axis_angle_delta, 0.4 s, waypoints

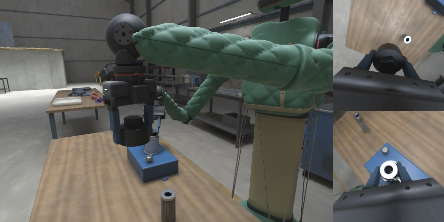R 614 -412 179, 56 33 -76, 51 -86 0, 45. L 961 -125 327, 0 0 -100, -98 18 0, 71. Camera 1231 201 476, -75 -63 -23, -64 77 -2

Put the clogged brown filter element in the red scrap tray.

right position: 0.0 0.0 4.8; gripper: 3.5
left position: 0.0 0.0 0.0; gripper: 6.1
